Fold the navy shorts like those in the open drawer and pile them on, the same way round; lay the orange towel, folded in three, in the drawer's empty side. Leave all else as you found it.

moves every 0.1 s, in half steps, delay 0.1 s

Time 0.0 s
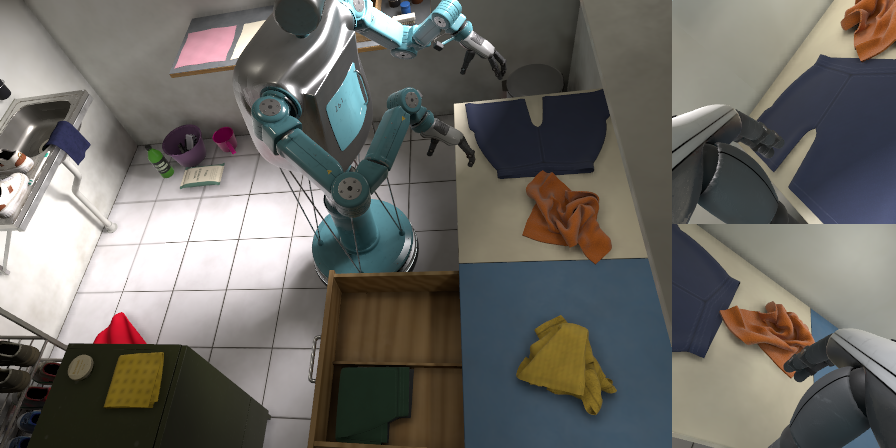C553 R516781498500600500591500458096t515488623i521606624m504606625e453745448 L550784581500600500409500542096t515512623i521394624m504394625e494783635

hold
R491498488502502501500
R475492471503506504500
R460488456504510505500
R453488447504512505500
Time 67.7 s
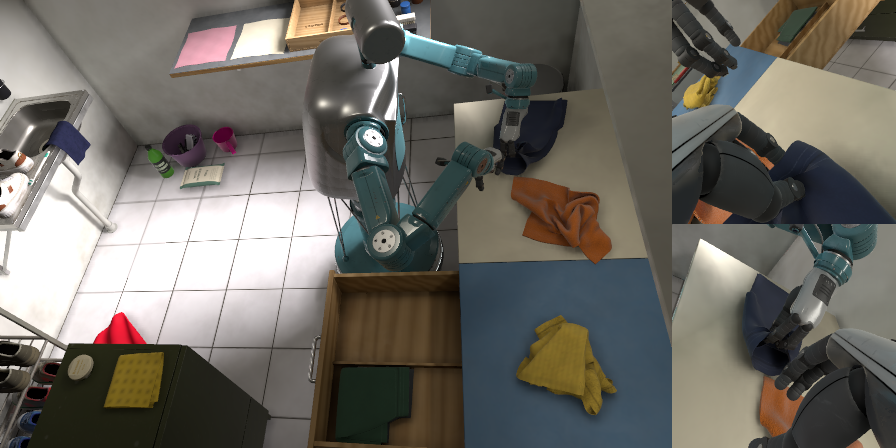C553 R539791483501600500562500578050t515514625i521579625m504580625e473761417 L559810522500600501530500596000t518456622i522442626m502450623e540787602

L501474503
L501474503
L500472504
L502470505498500499500
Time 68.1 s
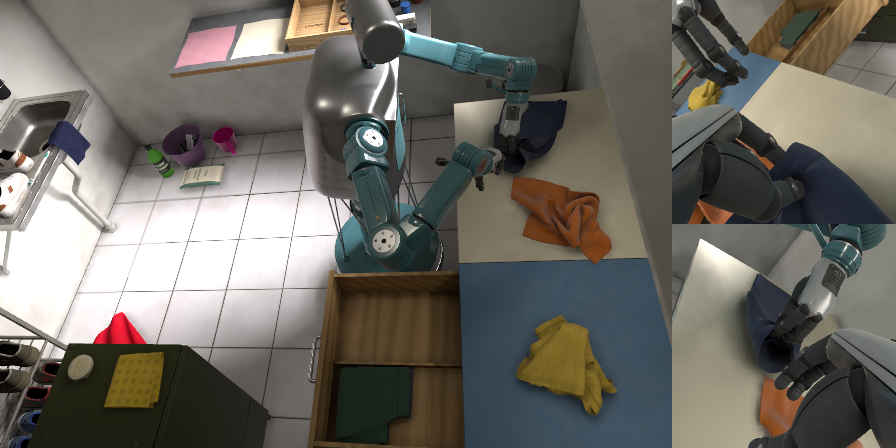C553 R539791483501600500562500579050t515514625i521579625m504580625e473761417 L560805522500600500529500596000t518456622i522442626m502450623e540785602

L502470508
L501470510
L501470510
L503470511497500501500
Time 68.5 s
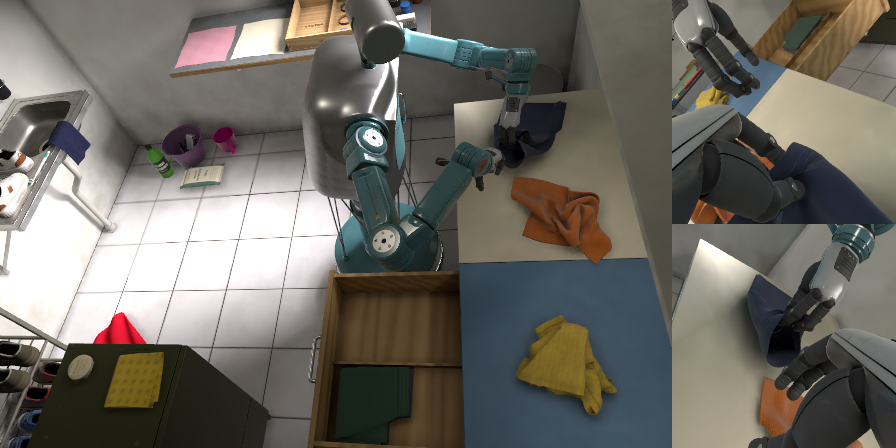C553 R539791483501600500562500579050t515514625i521579625m504580625e473761417 L560798524500600500529500596000t518456622i522442626m502450623e542782603

L504470514495500502500
L506470519492500502500
L506472519492500502500e506488526
L506474522494500503500e510480533
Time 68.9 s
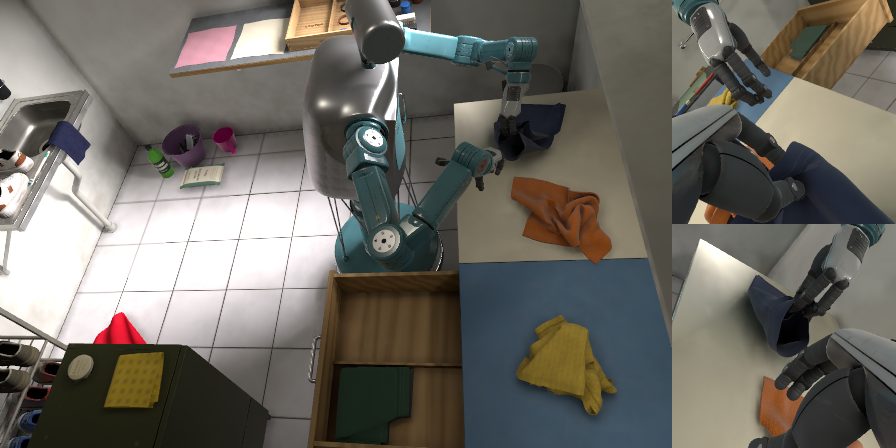C553 R539791483501600500562500579050t515514625i521579625m504580625e473761417 L561792527499600495529505595000t518456622i522442626m502450623e543781605

L506476522494500503500e507484529
L506478522494500503500
L506480522495500502500
L507482520495500502500
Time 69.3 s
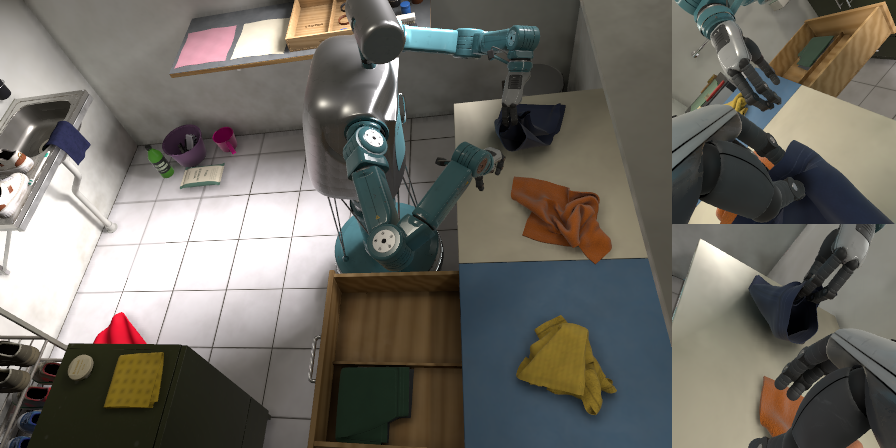C553 R539791483501600500562500578050t515514625i521579625m504580625e473761417 L562787532497599490529511595000t518456622i522442626m502450623e544778612

L505490512
L502496505
hold
hold
hold
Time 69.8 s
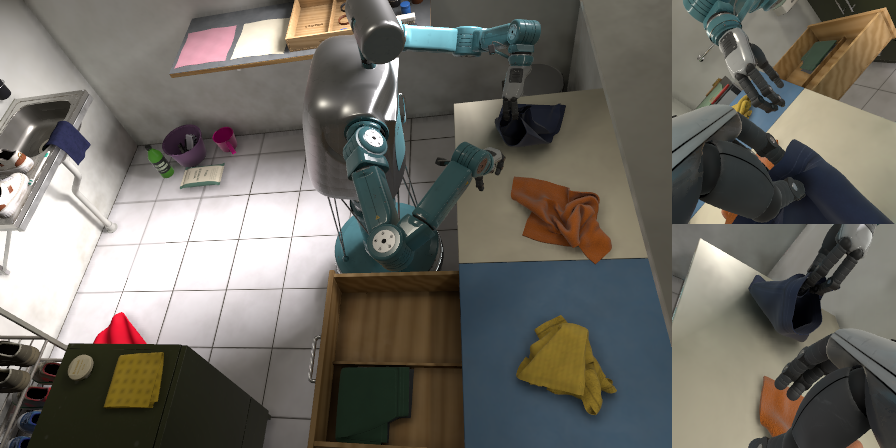C553 R539791483501600500562500578050t515514625i521579625m504580625e473761417 L563785534496599488529512595000t518456622i522442626m502450623e544778613

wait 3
L496510491501500498500
L492518482503502499500
L487524477505502498500
L487524477505502498500
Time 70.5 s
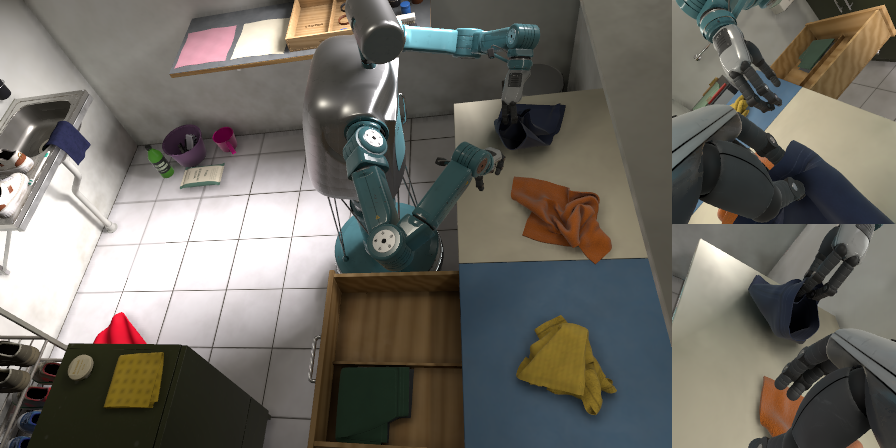C553 R539791483501600500562500578050t515514625i521579625m504580625e473761417 L561789531497600491530510595000t518456622i522442626m502450623e544779611

L487524477504502497500
L487526477504502497500
L485528478505502498500
L485526478505502498500
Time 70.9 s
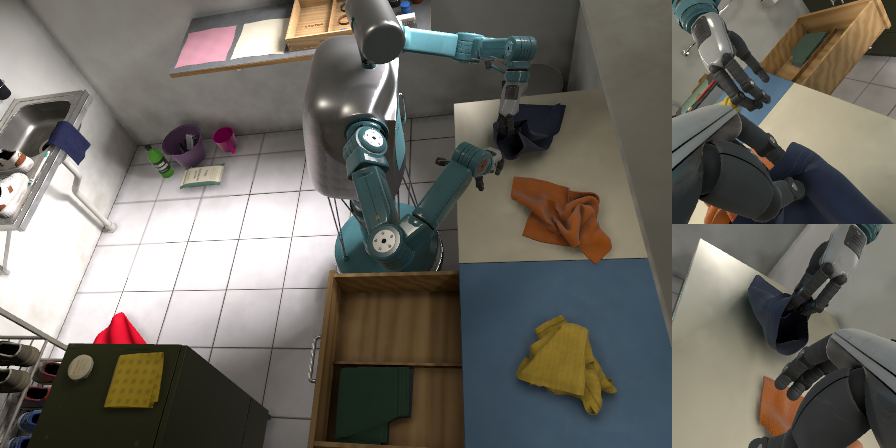C553 R539791483501600500562500579050t515514625i521579625m504580625e473761417 L559794526498600493531507595000t518456622i522442626m502450623e543780608

L484526480505502498500
L484526480505504498500
L484528480505504498500
L483528482505504498500
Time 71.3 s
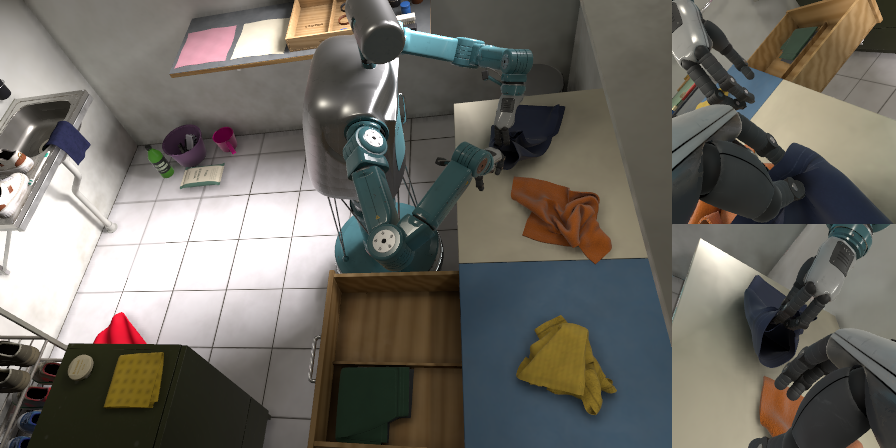C553 R539791483501600500562500579050t515514625i521579625m504580625e473761417 L555800522500600498534502594000t518456622i522442626m502450623e542782604

L481528485503506499500
L480526487501508498500
L477528488500508500500
L474526488500510500500
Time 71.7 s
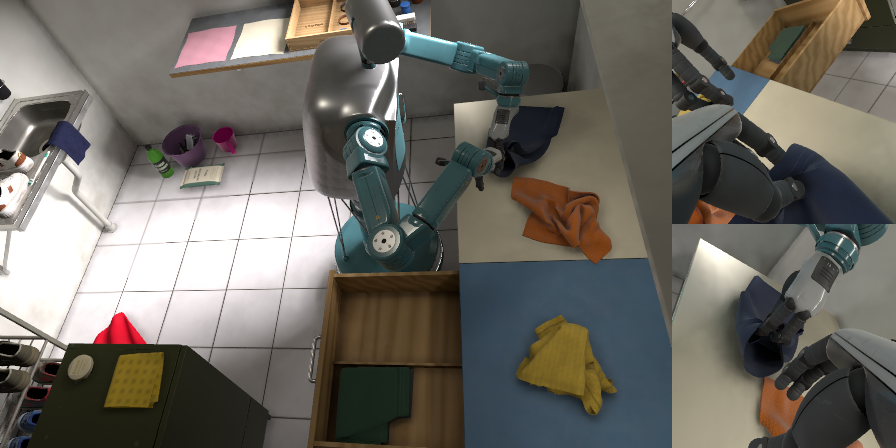C553 R539791483501600500562500579050t515514625i521579625m504580625e473761417 L551806519500600500539500592000t518456622i522442626m502450623e541785601

L473526492500510500500
L471524495500510500500
L470520500500510500500
L471518503500510500500
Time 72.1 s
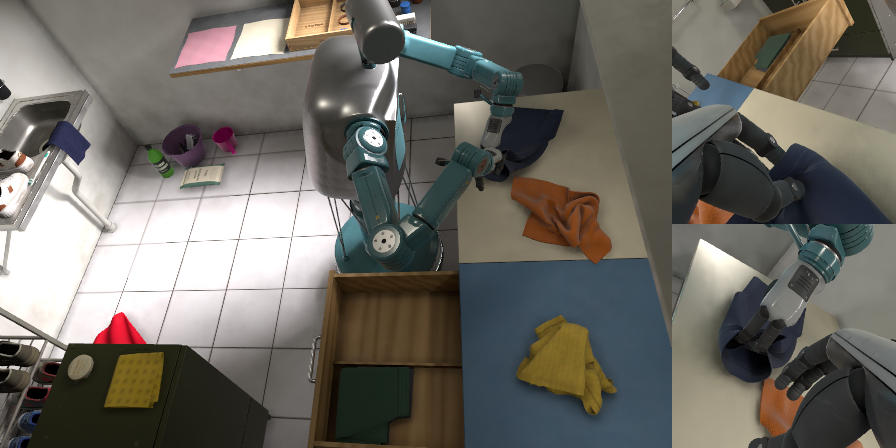C553 R539791483501600500562500579050t515514625i521579625m504580625e473761417 L545811518500600500545500589000t518456622i521442626m502450623e539788601

L474516506500512500500
L475514509500512500500
L474512511500514500500
L474512511502514501500
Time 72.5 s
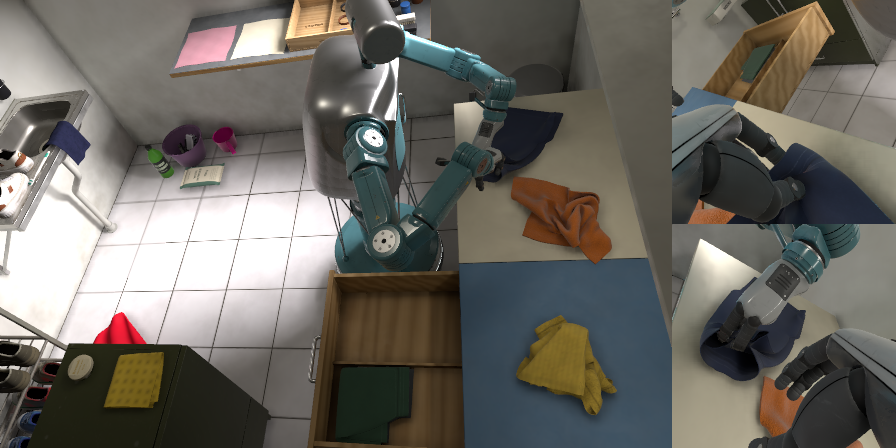C553 R539791483501600500562500579050t515514625i521579625m504580625e473761417 L539815519501600500553500585000t518456622i521442626m502450623e538791602

L474510511502512501500
L474508511499512502500
L474506511499512502500
L475504512500510500500
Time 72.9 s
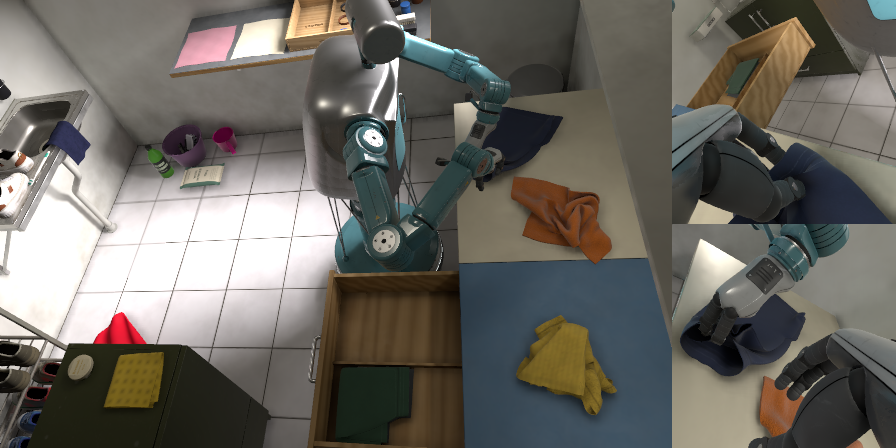C553 R539791483501600500562500578050t515514625i521579625m504580625e473761417 L534816521500600500560500580000t518456622i521442626m502451623e537792603

L485502508
hold
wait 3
L498498499500502500500
L491500500
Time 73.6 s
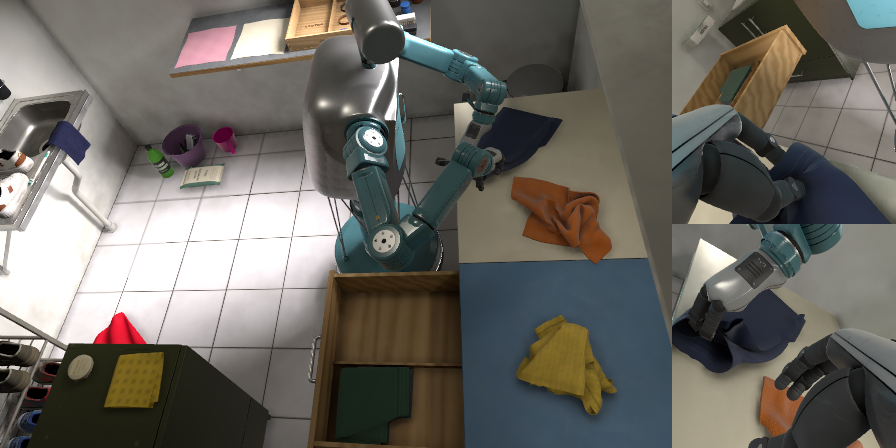C553 R539791483501600500562500578050t515514625i521579625m504580625e473761417 L532817523500600500563500578000t518456622i521442626m502451623e536793604

L484502500500504500500
L478502499
L476502498502504501500
L474502497502504501500
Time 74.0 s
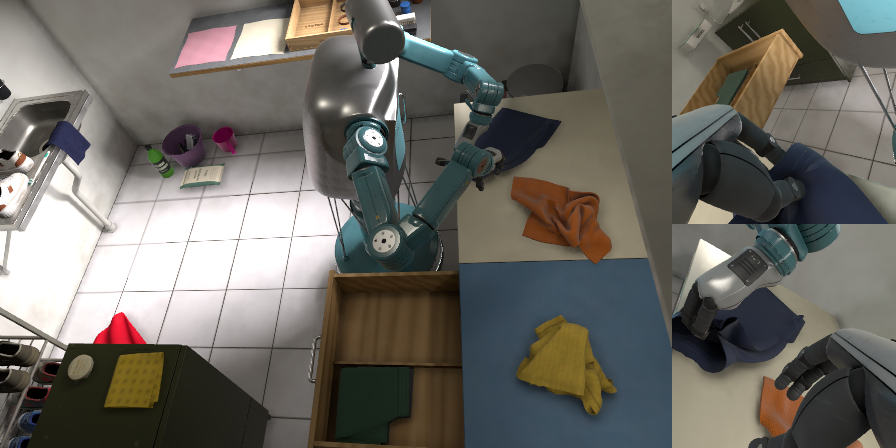C553 R539791483501600500562500579050t515514625i521579625m504580625e473761417 L528817523500600500564500577000t518456623i521442626m502451623e536794604

L474502497500504500500
L473502499500504500500
L473502499500506500500
L473502499500506500500
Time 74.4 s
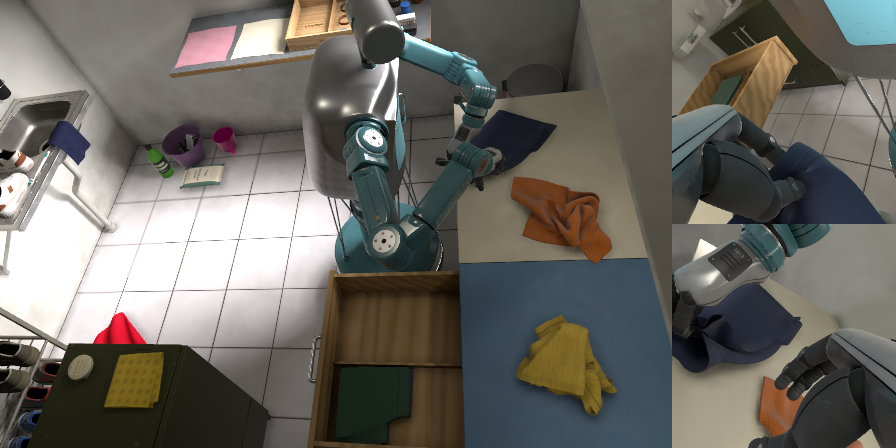C553 R539791483501600500562500579050t515514625i521579625m504580625e473761417 L522817522500600500567500574000t518456623i521442626m502451623e535796603

L470502500499504502500
L469502499499504502500
L468502501500504500500
L468502501500504500500
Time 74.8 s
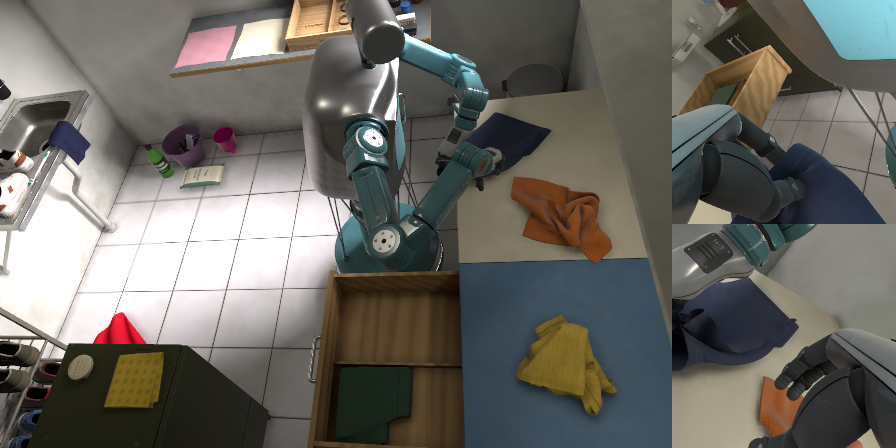C553 R539791483501600500562500579050t515514625i521579625m504580625e473761417 L516818522500600500569500572000t518456623i521442626m502451623e533797602

L470502500502504501500
L476502498502504501500
L484502496500504500500
L492504493
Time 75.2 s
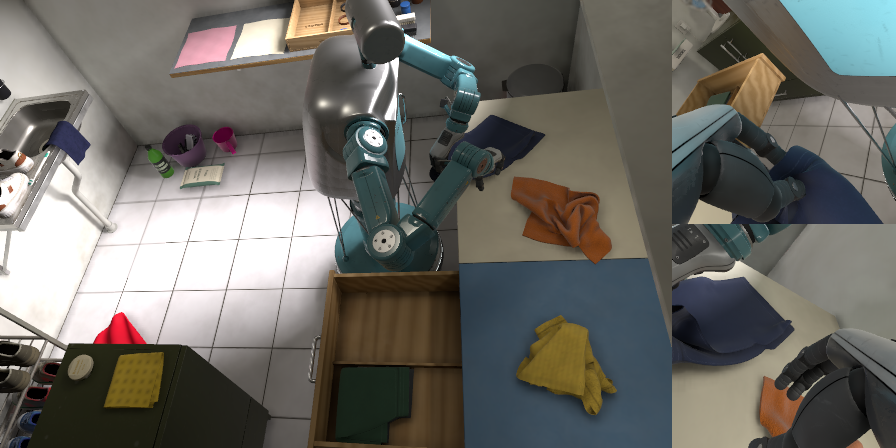C553 R539791483501600500562500578050t515514625i521579625m504580625e473761417 L510818522500600501571500570000t518456623i521442626m502451623e533798601

L500504491500498500500
L506506489500494500500
L510506490
L512506491500496500500
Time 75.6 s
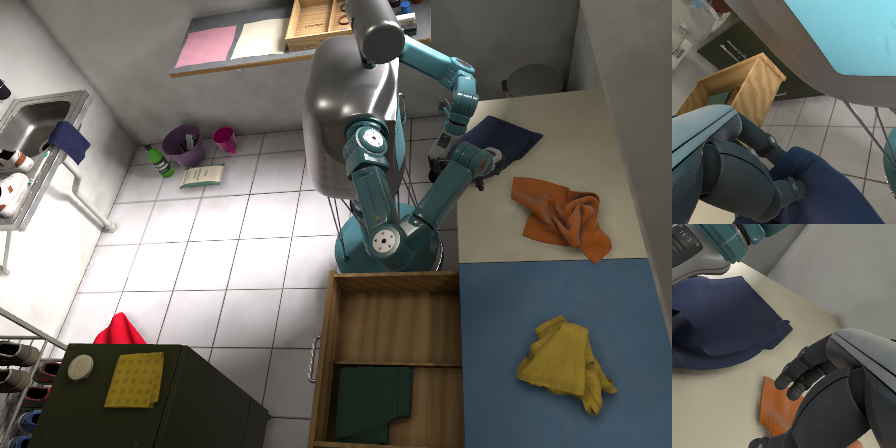C553 R539791483501600500562500578050t515514625i521579625m504580625e473761417 L510819520500600500570500571000t518456623i521442626m502451623e532798600

L515504490500496500500
L511502492
hold
L500500500
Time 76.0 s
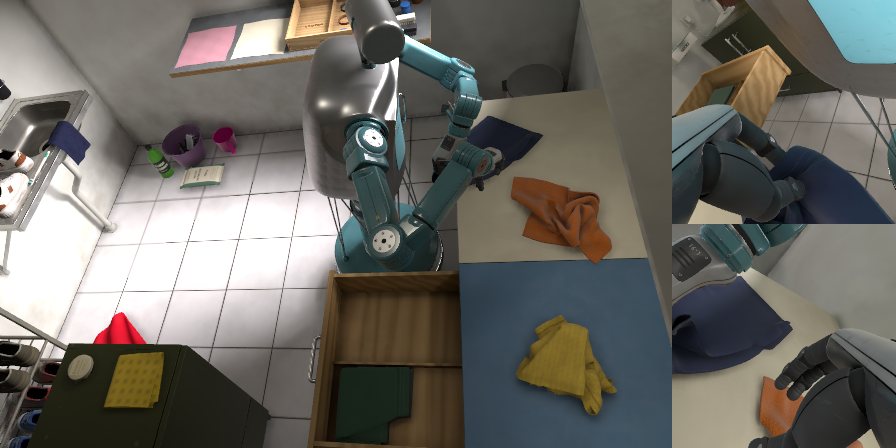C553 R539791483501600500562500578050t515514625i521579625m504580625e473761417 L513820518500600501569500573000t518456623i521442626m502451623e532798599

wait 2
Lt503466480
L498500499499500502500t501476488i498522490m503504497
Lt498495498i499509497m502496501
L497500501497500501500t497506501i499502499m501493502
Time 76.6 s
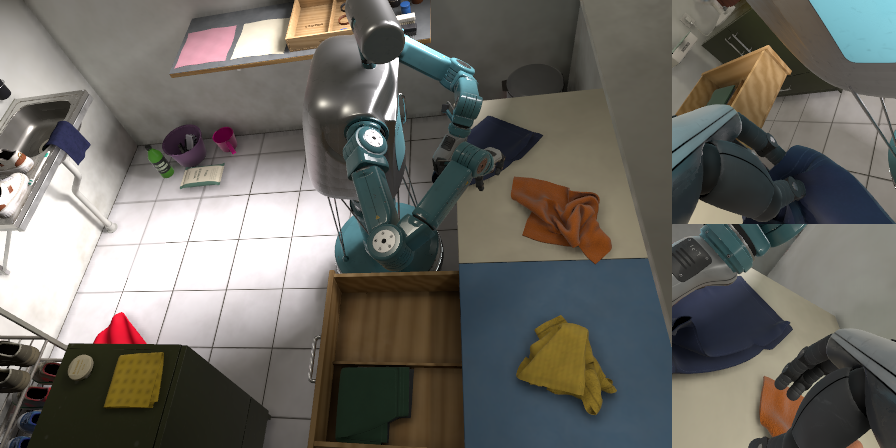C553 R539791483501600500562500579050t515514625i521579625m504580625e473761417 L513820518499600500569500573000t519456623i523442626m503450623e532798599

L497500501t496512502i498497500m500489502
L496500498t496509501i499500499m501494501
L497500496499498502500t497512501i499493499m501491500
L497500496t499503500i500498500m500498500
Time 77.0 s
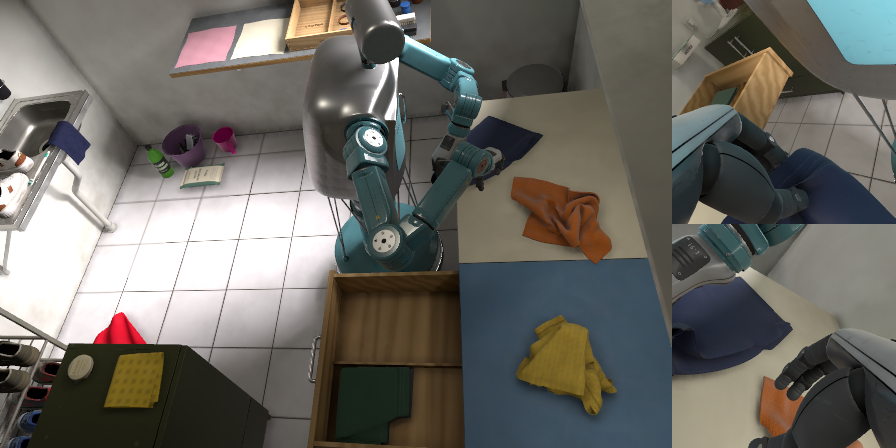C553 R539791483501600500562500578050t515514625i521579625m504580625e473761417 L512820518499600499569502573011t515466624i521441625m504440626e532799600

L497500496497500501500t500505500i500493500m500494500
L496500495497500501500t501501500i501497501m500498500
L495498493t501506500i500494500m500494500
L495498493499500502500t500502500i500498500m500498500
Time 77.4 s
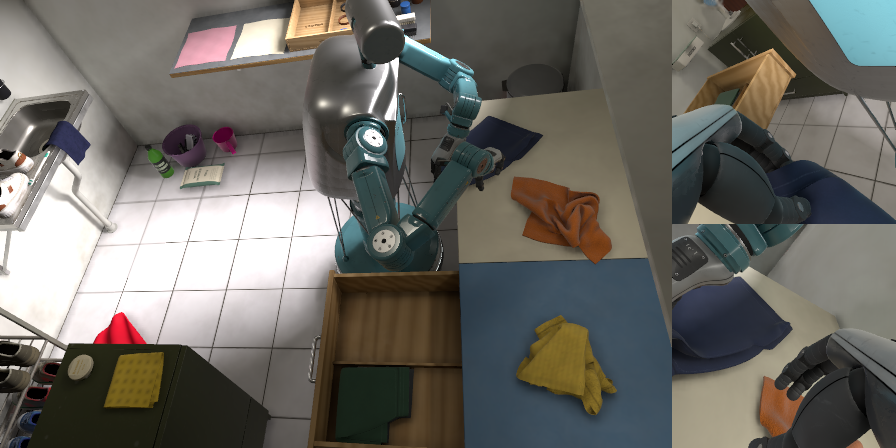C553 R539791483501600500562500578050t515514625i521579625m504580625e473761417 L511820517498600497568503573021t515471624i521435625m504435625e531799600

L495500493t500507500i500494500m500494500
L495500493496500503500t500502500i500498500m500499500
L494498490t500505500i500495500m500495500
L493498487496500503500t500502500i500499500m500498500
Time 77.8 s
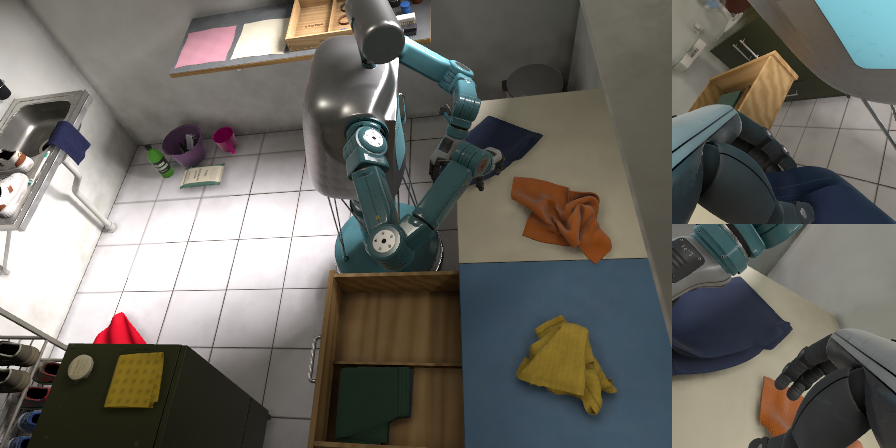C553 R539791483501600500562500578050t515514625i521579625m504580625e473761417 L510820515497600496568505573031t515477624i521430625m504430625e531800598

L492500485t500504500i500496500m500496500e502494492
L491500484498500504500t500502500i500498500m500499500e507490492
L490498481498500504500t500504500i500496500m500497500e507488490
L490496481496500503500t500502500i500498500e506488489
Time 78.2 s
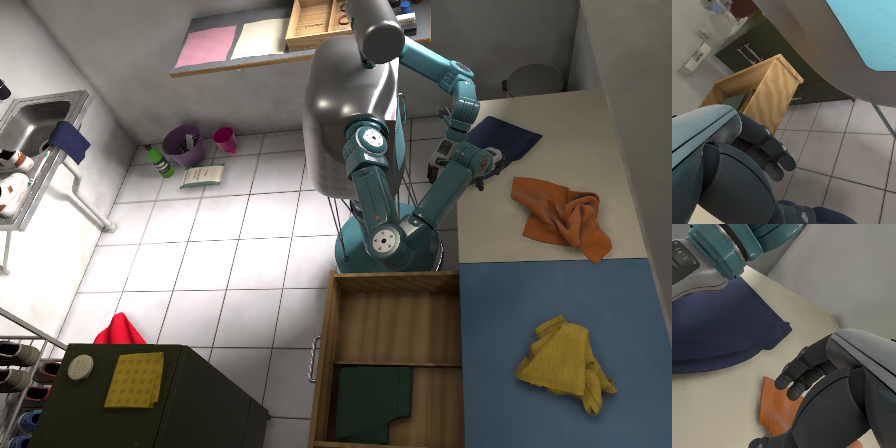C553 R539791483501600500562500578050t515514625i521579625m504580625e473761417 L508820512495600494568508573038t515480624i521426625m504427626e532798596

L491496484t500503500i500498500m500497500e507488492
L494494485497498501500e508486493
L496486486499496502500e510482494
L495478488499494502500e513478493
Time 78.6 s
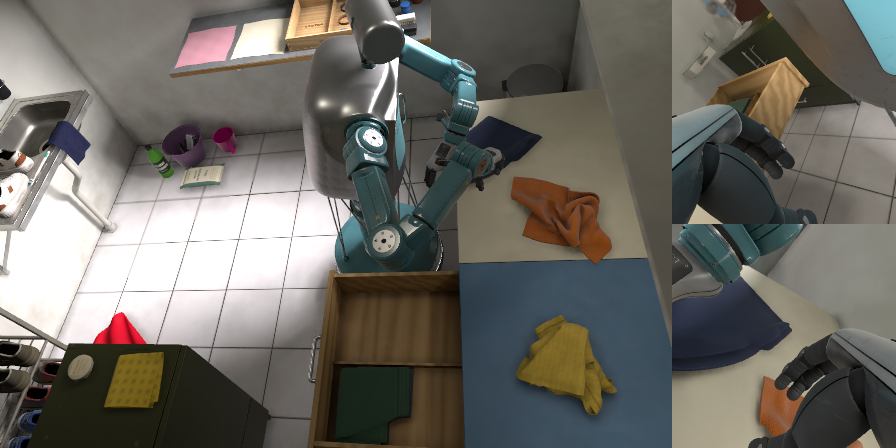C553 R539791483501600500562500578050t515514625i521579625m504580625e473761417 L507819509494600493568510573043t515482624i521424626m504424626e533796595

L496472491500494500500e518470496
L497470494500494500500e523462499
L501468498503492499500e527452501
L505468503504488497500e527448505
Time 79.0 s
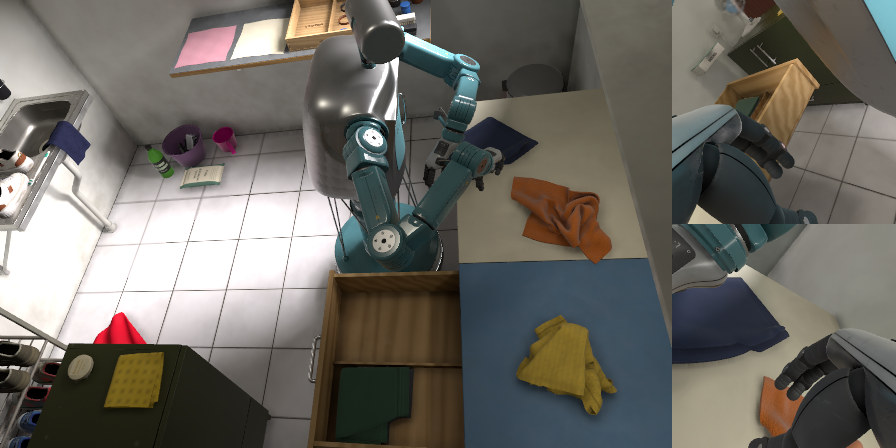C553 R539791483501600500562500579050t515514625i521579625m504580625e473761417 L506813507494600492564510576044t515483624i521424626m504423626e536789594

L512466507505486496500e528444511
L518466512506484497500e526442514
L524464518506486497500e521452516
L525462521506486497500
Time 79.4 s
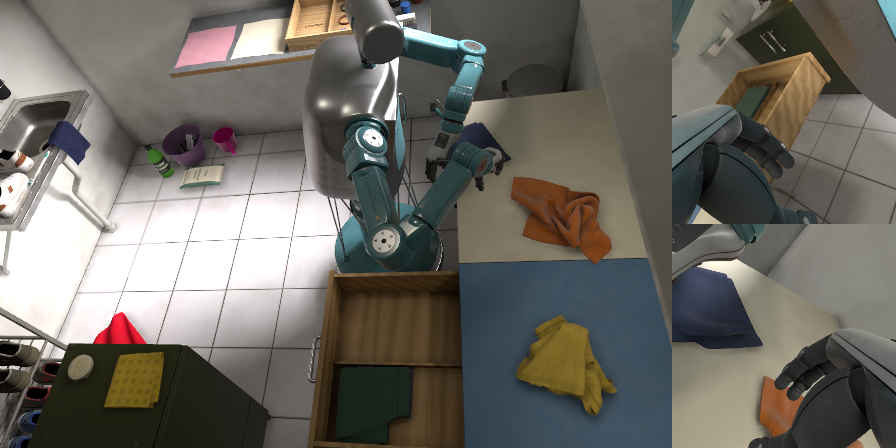C553 R539791483501600500562500579050t515514625i521579625m504580625e473761417 L508806508497600496556505582044t515483624i521424626m504423626e542778595

L527462521506488497500
L527466521504488497500
L516478513
L506492506501498498500
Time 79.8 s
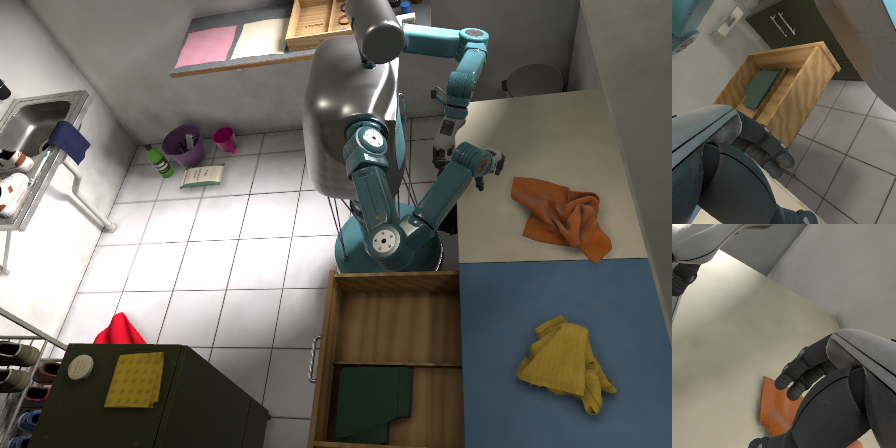C553 R539791483501600500562500579050t515514625i521579625m504580625e473761417 L514798513500600499548501588044t515483624i521424626m504423626e545770600

hold
hold
hold
hold
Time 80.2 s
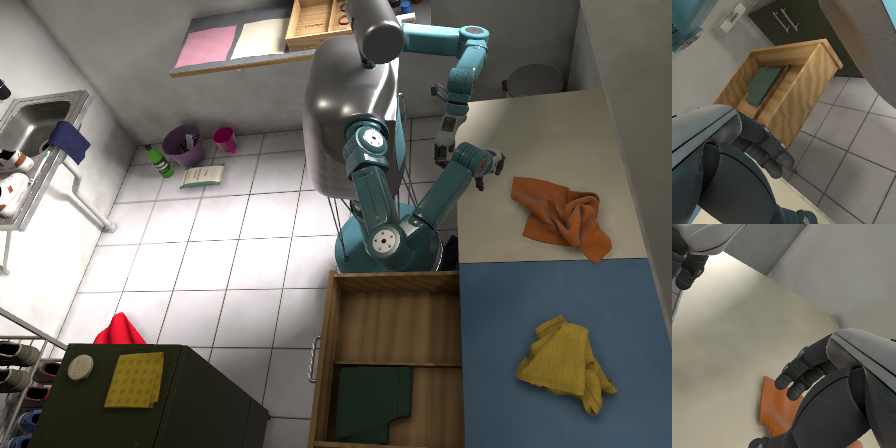C553 R539791483501600500562500578050t515514625i521579625m504580625e473761417 L515797513501600499548500588044t515483624i521424626m504423626e545770600

hold
hold
hold
hold
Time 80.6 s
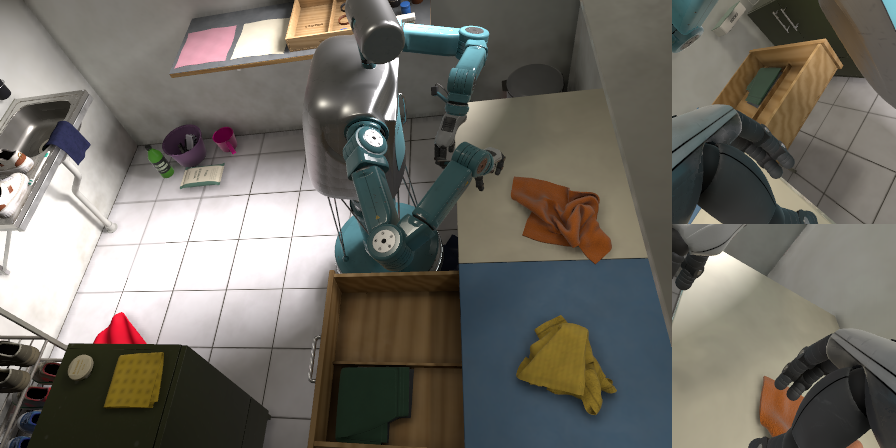C553 R539791483501600500562500578050t515514625i521579625m504580625e473761417 L515797513501600499548500588044t515483624i521424626m504423626e545770600

hold
hold
L511500522502494501500i500499500
L521500545503490499500
L527502560503488499500
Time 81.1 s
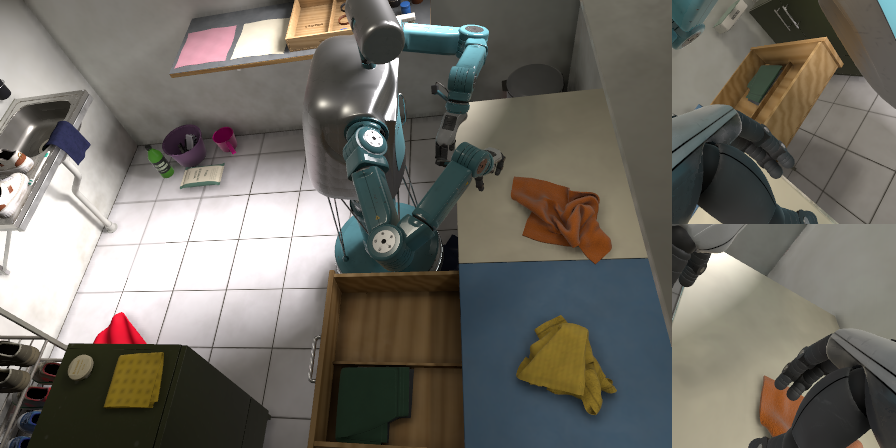C553 R539791483501600500562500579050t515514625i521579625m504580625e473761417 L517797518501600500544499590044t515483624i521423626m504423626e546770604

L527502563504486500500i500499500m500499500
L528502565504484500500t500501500
L528502570504484500500
L529502573504484500500
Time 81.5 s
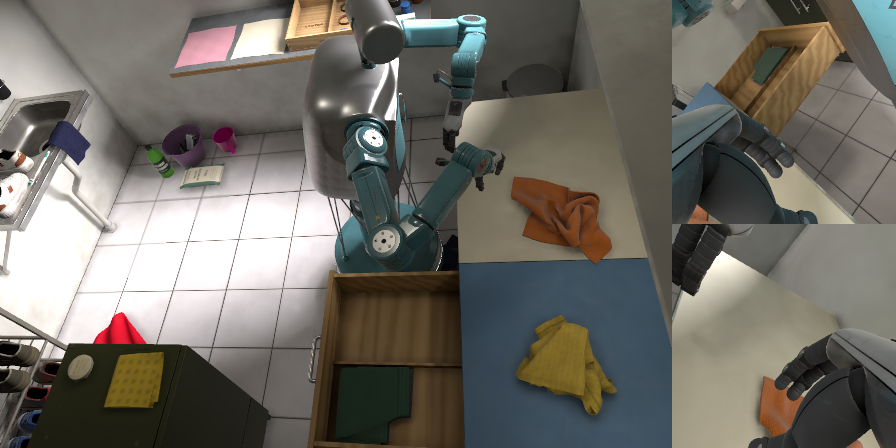C553 R539791483501600500562500579050t515514625i521579625m504580625e473761417 L523798532501600503534497594046t515484624i521423626m504423626e546771619

L528502574504482500500i500499500m500499500
L529504577505482498500
L530504580505482498500t501501500i500499500
L531504581504480500500e469488586
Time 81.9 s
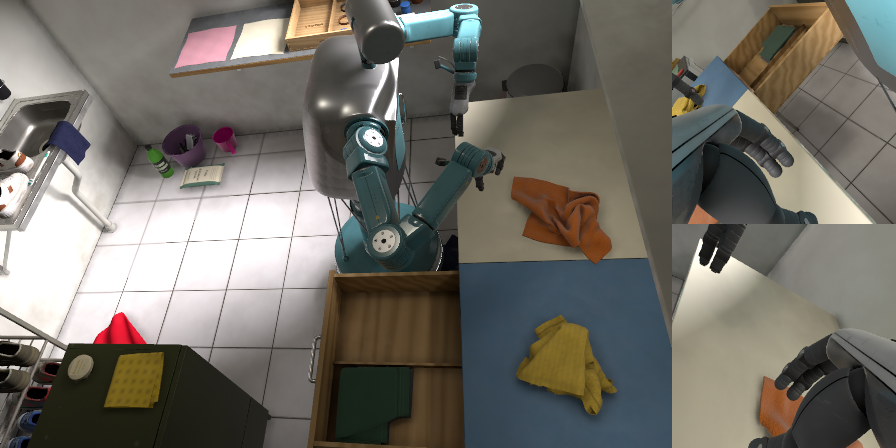C553 R539791483501600500562500579050t515514625i521579625m504580625e473761417 L528798547501600505523495597047t515484624i521422626m504422626e543771632

L530506582504480500500t500502500i500499500m500499500
L529506584505480498500
L530506587507480499500t500502500i500498500m500498500
L529506589507484499500i500499500
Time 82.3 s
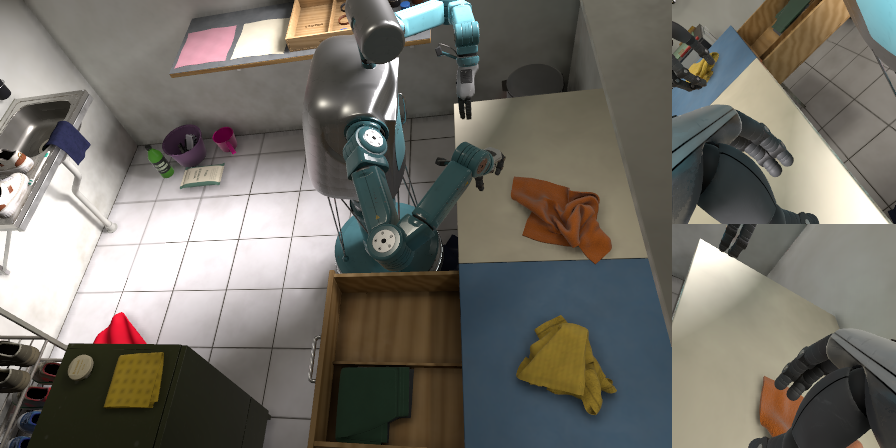C553 R539791483501600500562500579050t515514625i521579625m504580625e473761417 L536799567500600509506491599050t515486624i521421625m504421626e532768655

L527506589509486500500t500502500i500498500
L524510595511488501500t500501500
L523510601511490501500t500502500i500498500m500498500
L518512605511492501500
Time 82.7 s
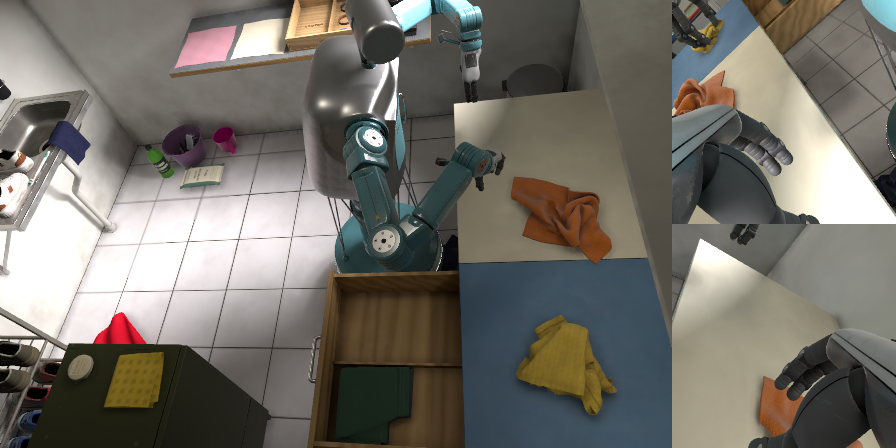C553 R539791483501600500562500579050t515514625i521579625m504580625e473761417 L541801588499599515497485599053t515487624i521419625m504419626e519765669

L513514607511490501500t500502500i500498500
L509516605511490501500i500499500
L504518602511490501500t500502500i500498500m500498500
L499518595511490501500
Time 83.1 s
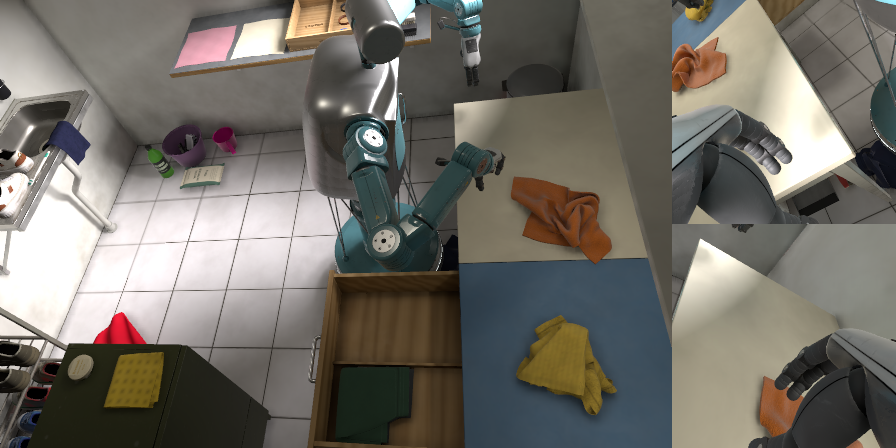C553 R539791483501600500562500579050t515514625i521579625m504580625e473761417 L543804608497598521491479597056t515489624i521418625m504418626e507762678

L494520587509492500500t500502500i500498500m500498500
L488522577509492500500
L484526567511490501500t500502500i500498500m500498500
L478530557511492501500
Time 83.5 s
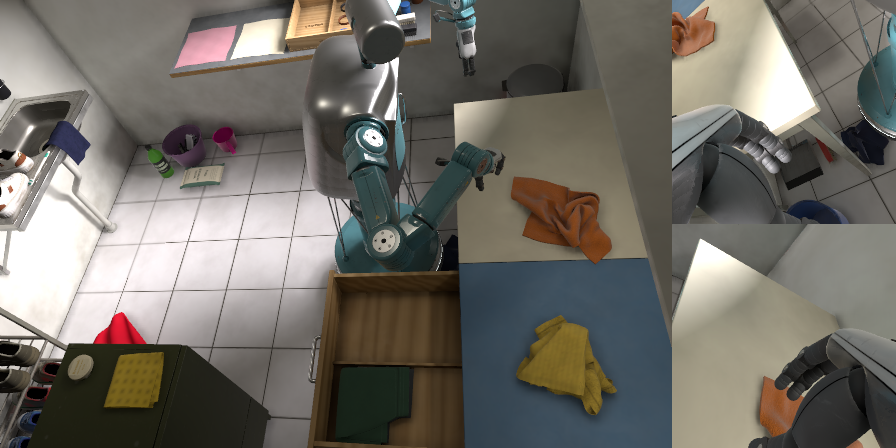C553 R539791483501600500562500579050t515514625i521579625m504580625e473761417 L541808626495596527485472595059t515491624i521416625m504416626e492756684

L475536550509494500500t500502500i500498500m500498500
L472544548506494501500
L470550547506494501500t500502500i500498500m500498500
L467556544506494501500
